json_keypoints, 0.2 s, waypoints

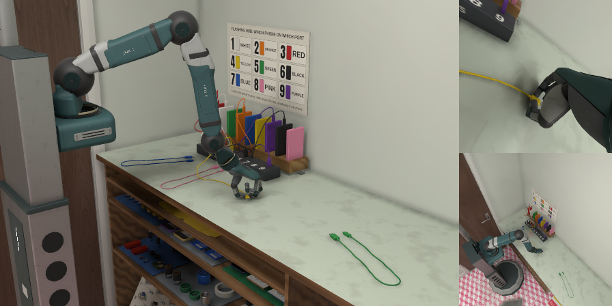R 513 -232 0, -1 1 -100, 88 -48 -2, 2, tips 18 34 106, 18 58 108, 7 45 65. Base. Camera -550 -1573 732, 56 76 -32, 80 -60 -1
{"arm": {"points": [515.2, -232.7, 120.4, 503.8, -226.2, 0.6, 523.1, -236.9, 0.2], "thumb": [17.8, 34.4, 105.9], "index": [18.3, 58.3, 107.8], "middle": [6.7, 44.7, 64.7]}, "base": [0.0, 0.0, 0.000]}

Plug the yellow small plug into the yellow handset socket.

{"arm": {"points": [543.2, -228.6, 150.4, 532.4, -222.5, 30.6, 550.4, -232.5, 30.2], "thumb": [18.8, 41.9, 103.0], "index": [20.3, 50.3, 103.8], "middle": [6.7, 44.7, 63.7]}}
